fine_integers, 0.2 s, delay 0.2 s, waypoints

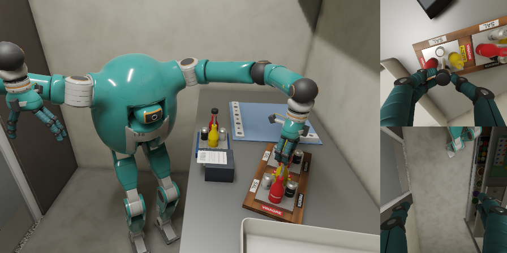R 271 -387 286, 0 0 -100, 50 87 0, 126, tips 0 -75 146, 12 74 147, -12 74 147. L 616 303 184, -1 0 -100, -28 96 0, 23, tips 0 21 146, 12 -20 147, -12 -19 147. Base. Camera 1045 -288 707, -75 41 -53, 48 88 0
27060,-38657,28563,8132,30299,-4,12610,0,-7490,14558,1151,7365,14673,-1151,7365,14673,61616,30259,18357,4458,-31035,65,2331,0,2076,14624,1151,-2009,14700,-1151,-1922,14732,0,0,0

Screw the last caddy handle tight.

27079,-38644,28556,8130,30296,-43,12610,0,-7487,14560,1151,7360,14675,-1152,7360,14675,61614,30246,18288,4444,-31038,64,547,0,89,13761,1151,-573,14143,-1152,-428,14169,24,-33,3
